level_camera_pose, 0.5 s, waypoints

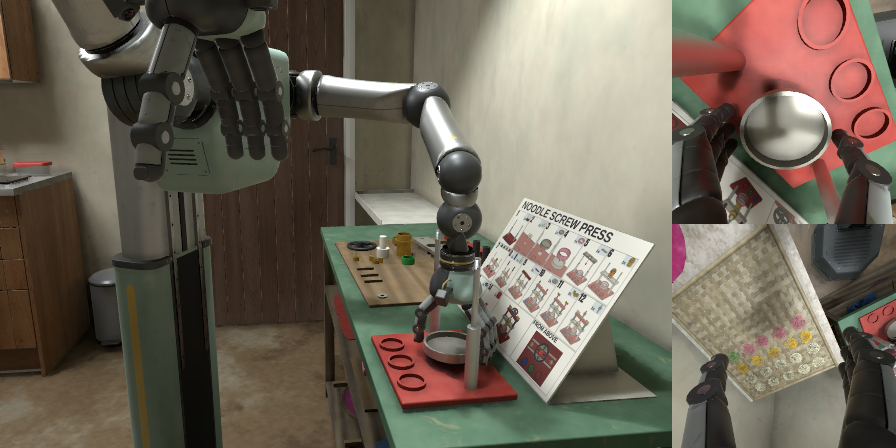R -98 29 401, 0 100 0, 33 0 94, 126, tips 0 -75 145, 23 74 147, 0 74 147, -23 74 147. L 211 419 850, -1 100 0, -84 0 53, 112, tips 0 65 145, 23 -64 147, 0 -65 147, -23 -64 147. Base. Camera 469, 0 22 98, 100 1 0
R476507350500600500533500594126t500500500i500500500m500500500r500500500 L553605462499600500416500553112t500500500i500500500m500500500r500500500 B500500500

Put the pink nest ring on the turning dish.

L553581465500600500418500557105t500496500i500503500m500504500r500503500
